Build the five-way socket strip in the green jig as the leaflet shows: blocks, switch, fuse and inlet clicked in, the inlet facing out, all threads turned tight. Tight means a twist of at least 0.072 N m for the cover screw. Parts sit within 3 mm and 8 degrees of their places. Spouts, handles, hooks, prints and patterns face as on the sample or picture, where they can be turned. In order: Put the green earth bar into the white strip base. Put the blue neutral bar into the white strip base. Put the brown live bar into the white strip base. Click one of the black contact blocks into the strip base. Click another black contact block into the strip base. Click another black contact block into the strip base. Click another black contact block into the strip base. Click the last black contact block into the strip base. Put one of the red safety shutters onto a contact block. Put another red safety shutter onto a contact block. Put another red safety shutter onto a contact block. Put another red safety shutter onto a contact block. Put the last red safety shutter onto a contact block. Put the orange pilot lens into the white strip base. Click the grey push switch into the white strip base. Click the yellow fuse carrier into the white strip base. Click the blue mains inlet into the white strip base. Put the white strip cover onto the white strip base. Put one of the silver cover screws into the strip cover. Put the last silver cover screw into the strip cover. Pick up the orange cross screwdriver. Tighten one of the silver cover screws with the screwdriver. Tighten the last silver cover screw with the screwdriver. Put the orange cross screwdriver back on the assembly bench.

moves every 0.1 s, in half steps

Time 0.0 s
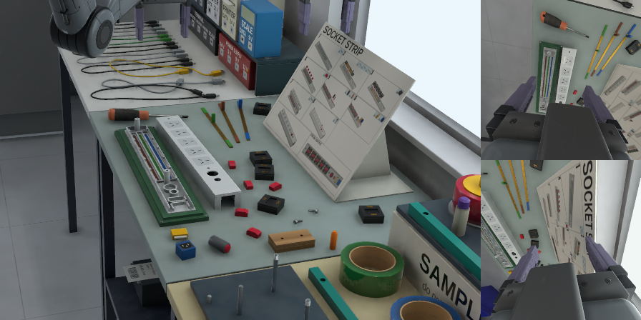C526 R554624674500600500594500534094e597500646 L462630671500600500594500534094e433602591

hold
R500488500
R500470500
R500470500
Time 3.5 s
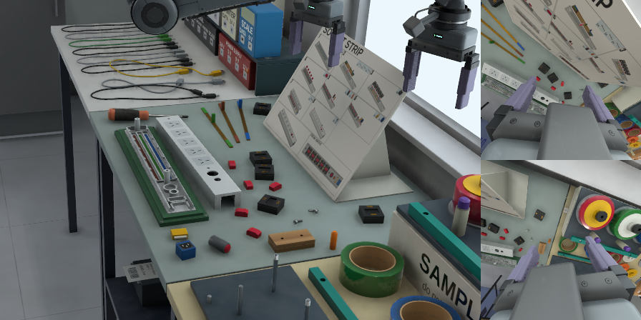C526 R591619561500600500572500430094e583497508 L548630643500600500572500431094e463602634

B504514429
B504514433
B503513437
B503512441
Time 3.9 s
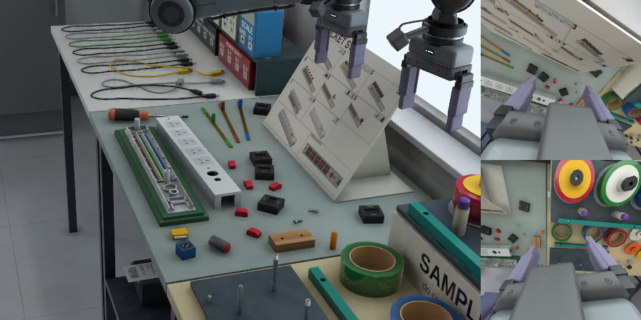C526 R583619540500600500556500417094e564497489 L558630629500600500556500417094e473602637

B503511446
B503510452
B502509458
B501507463
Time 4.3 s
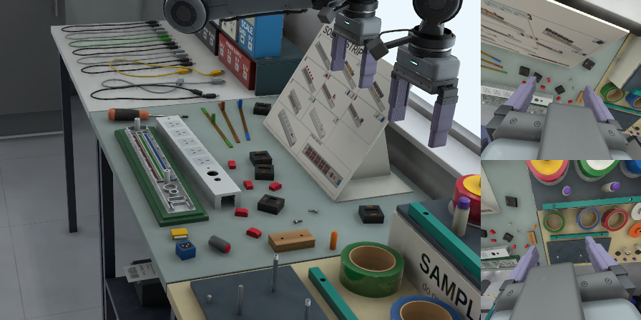C526 R575619525500600500542500409094e548497478 L564630617500600500543500410094e481602638

B501506469
B501505476
B501504483
B501502490
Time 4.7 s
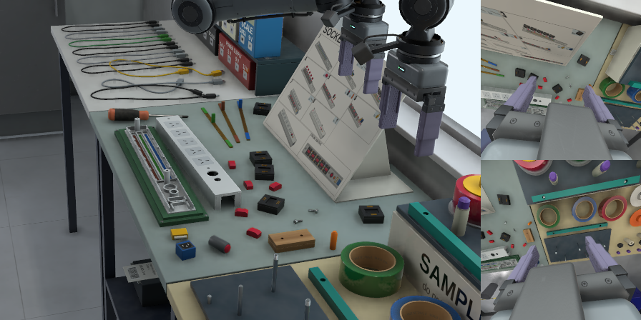C526 R569619518500600500535500406094e539497473 L566630610500600500535500406094e485602638

B500501496
hold
hold
hold
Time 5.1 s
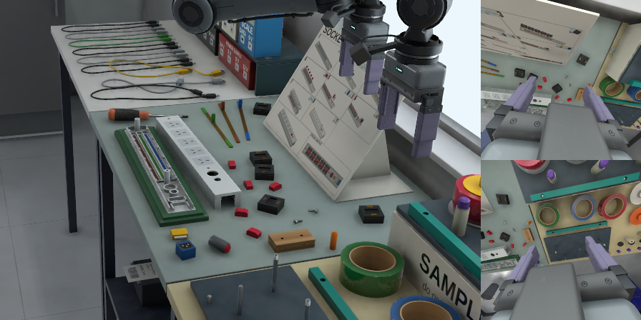C526 R569619517500600500534500406094e539497473 L566630610500600500535500406094e485602638

hold
L479514527500496500460
L454530557500490500460
L436542578500474500460
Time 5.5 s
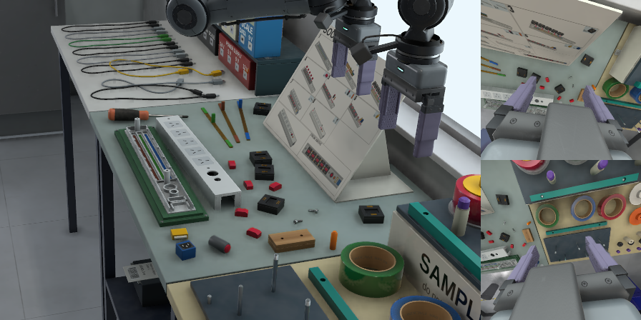C526 R569619517500600500534500406094e539497473 L561634616500600500538500408093e479605642

L430546587500460500460
L427548592500452500460
L424548592500448500464
L425548591501448501500
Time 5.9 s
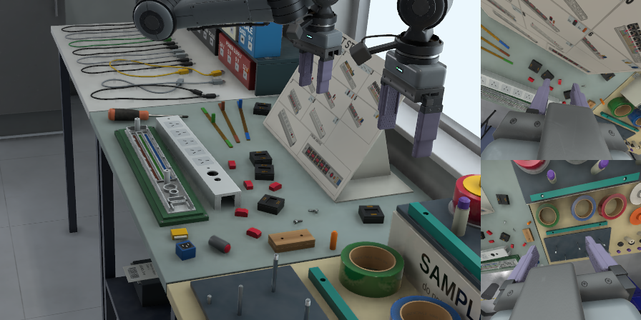C526 R569619517500600500534500406094e539497473 L544644635501600500568499426035e460612654

L427548589501448501500
L428548591500446500500
L427548592500446500500
L427548592501446501500
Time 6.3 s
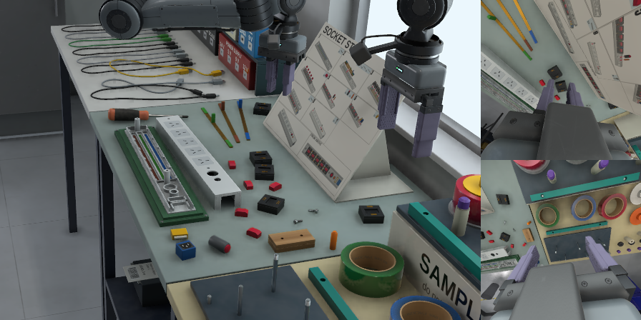C526 R569619517500600500534500406094e539497473 L528655655500600499592499460028e441613659

L428548591501446501500
L427548592500448500500
L427548592500448500500
L428548591500446500500
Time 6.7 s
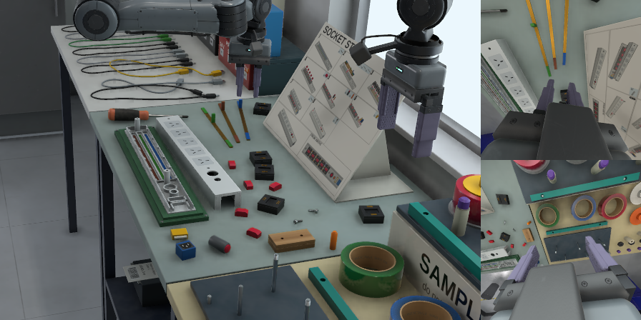C526 R569619517500600500534500406094e539497473 L511665676500600499600500500028e428613652

L430548589503450500500
L431548585503460500500
L439548579501472501500
L459544553500486500500
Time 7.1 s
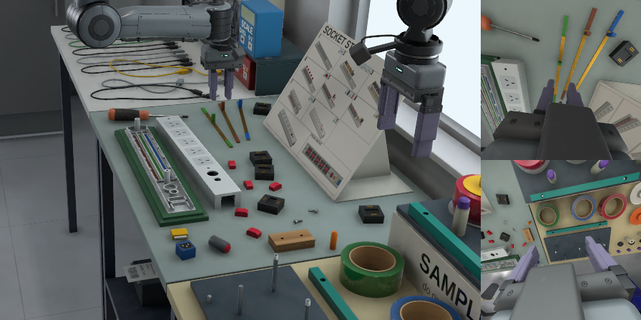C526 R569619517500600500534500406094e539497473 L495676694500600500595500531028e431613639

L479538527500496500500
L494524508
hold
hold
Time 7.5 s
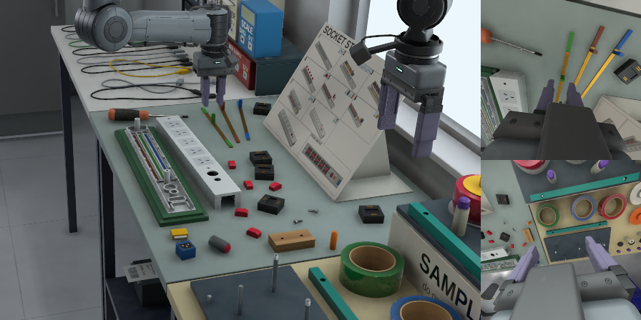C526 R569619517500600500534500406094e539497473 L492681698500600500594500533028e435614635

hold
hold
hold
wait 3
L503516500
